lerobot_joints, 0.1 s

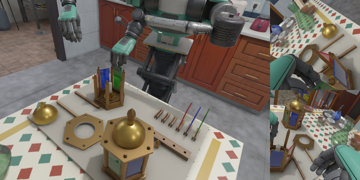R joints 44 99 -36 116 117 -46 -10, 453 -312 245, -2 27 -96, 89 44 10, 30, tips 15 24 124, 21 69 126, 4 69 125, -12 70 122, -28 72 109. L joints 94 13 -93 106 46 -82 87, 456 -107 162, 3 -2 -100, -98 19 -3, 0, tips 14 -40 125, 23 -54 125, 6 -53 125, -10 -43 56, -22 -41 51. Torso joints 229. Base. Camera 1015 194 515, -75 -28 -60, -41 91 10
{"right_j1.pos": 44.2, "right_j2.pos": 98.8, "right_j3.pos": -36.0, "right_j4.pos": 116.4, "right_j5.pos": 117.4, "right_j6.pos": -46.3, "right_j7.pos": -9.7, "right_grip.pos": 31, "right_thumb_x.pos": 15.1, "right_thumb_y.pos": 24.1, "right_thumb_z.pos": 124.1, "right_index_x.pos": 21.0, "right_index_y.pos": 69.3, "right_index_z.pos": 125.7, "right_middle_x.pos": 4.1, "right_middle_y.pos": 69.3, "right_middle_z.pos": 125.3, "right_ring_x.pos": -12.4, "right_ring_y.pos": 70.1, "right_ring_z.pos": 121.7, "right_little_x.pos": -27.6, "right_little_y.pos": 72.0, "right_little_z.pos": 109.3, "left_j1.pos": 94.2, "left_j2.pos": 13.2, "left_j3.pos": -93.5, "left_j4.pos": 106.4, "left_j5.pos": 46.4, "left_j6.pos": -82.5, "left_j7.pos": 86.6, "left_grip.pos": 0, "left_thumb_x.pos": 14.3, "left_thumb_y.pos": -40.0, "left_thumb_z.pos": 124.6, "left_index_x.pos": 23.3, "left_index_y.pos": -54.2, "left_index_z.pos": 125.2, "left_middle_x.pos": 5.6, "left_middle_y.pos": -53.1, "left_middle_z.pos": 125.3, "left_ring_x.pos": -10.5, "left_ring_y.pos": -43.0, "left_ring_z.pos": 56.2, "left_little_x.pos": -21.9, "left_little_y.pos": -41.4, "left_little_z.pos": 51.2, "t1.pos": 228.8, "forward.pos": 0.0, "left.pos": 0.0, "turn_left.pos": 0.0}

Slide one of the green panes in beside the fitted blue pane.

{"right_j1.pos": 44.2, "right_j2.pos": 98.9, "right_j3.pos": -36.0, "right_j4.pos": 116.4, "right_j5.pos": 117.4, "right_j6.pos": -46.3, "right_j7.pos": -9.7, "right_grip.pos": 31, "right_thumb_x.pos": 15.1, "right_thumb_y.pos": 24.7, "right_thumb_z.pos": 124.3, "right_index_x.pos": 21.0, "right_index_y.pos": 69.4, "right_index_z.pos": 125.7, "right_middle_x.pos": 4.1, "right_middle_y.pos": 69.2, "right_middle_z.pos": 125.4, "right_ring_x.pos": -12.4, "right_ring_y.pos": 70.5, "right_ring_z.pos": 121.8, "right_little_x.pos": -27.6, "right_little_y.pos": 71.9, "right_little_z.pos": 109.4, "left_j1.pos": 93.9, "left_j2.pos": 12.9, "left_j3.pos": -93.7, "left_j4.pos": 106.1, "left_j5.pos": 46.0, "left_j6.pos": -82.3, "left_j7.pos": 86.9, "left_grip.pos": 1, "left_thumb_x.pos": 14.6, "left_thumb_y.pos": -57.2, "left_thumb_z.pos": 117.9, "left_index_x.pos": 21.8, "left_index_y.pos": -46.8, "left_index_z.pos": 122.4, "left_middle_x.pos": 5.0, "left_middle_y.pos": -43.0, "left_middle_z.pos": 120.6, "left_ring_x.pos": -10.2, "left_ring_y.pos": -42.9, "left_ring_z.pos": 55.9, "left_little_x.pos": -21.5, "left_little_y.pos": -41.4, "left_little_z.pos": 51.1, "t1.pos": 228.8, "forward.pos": 0.1, "left.pos": 0.0, "turn_left.pos": 0.0}
